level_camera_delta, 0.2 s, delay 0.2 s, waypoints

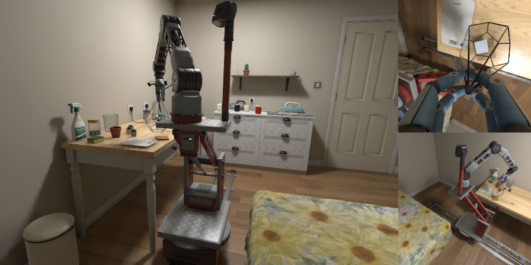R -272 118 1586, 11 94 -33, 4 33 94, 0, tips 19 -4 146, 18 8 147, -18 4 145, -18 -5 145. Base. Camera 544, 0 22 98, 100 -2 0

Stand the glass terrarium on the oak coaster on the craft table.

R502502500500500500500t498524486i504457464m500463472r500537472 B500500500
